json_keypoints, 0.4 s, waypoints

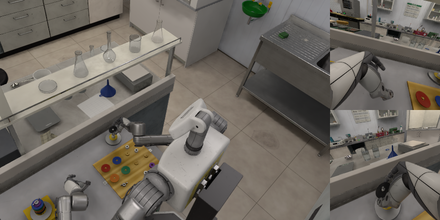R 643 -135 103, 48 48 -74, 70 -72 -1, 34, tips 13 14 134, 16 80 135, 7 48 71, -11 45 63. L 520 232 99, 22 -68 -70, -95 -31 0, 45, tips 12 -9 134, 16 -93 136, 7 -47 81, -11 -43 72. Camera -155 612 1523, 35 -58 -74, -77 -63 13
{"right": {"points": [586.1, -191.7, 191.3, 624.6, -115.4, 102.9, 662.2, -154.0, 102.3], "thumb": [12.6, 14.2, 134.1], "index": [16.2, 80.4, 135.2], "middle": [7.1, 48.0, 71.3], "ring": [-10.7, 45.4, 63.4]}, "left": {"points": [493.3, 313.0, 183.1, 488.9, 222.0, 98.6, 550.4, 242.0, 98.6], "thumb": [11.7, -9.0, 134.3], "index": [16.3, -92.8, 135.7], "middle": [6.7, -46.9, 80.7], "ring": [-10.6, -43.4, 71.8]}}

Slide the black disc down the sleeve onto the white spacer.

{"right": {"points": [585.7, -191.5, 152.7, 628.5, -119.6, 64.3, 657.6, -149.4, 63.9], "thumb": [13.5, 23.4, 133.3], "index": [16.4, 73.4, 134.4], "middle": [7.1, 47.5, 71.6], "ring": [-10.7, 45.4, 63.3]}, "left": {"points": [493.2, 313.1, 183.1, 488.9, 222.0, 98.7, 550.2, 241.9, 98.6], "thumb": [11.6, -9.3, 134.3], "middle": [6.7, -46.9, 81.1], "ring": [-10.8, -43.4, 72.1]}}
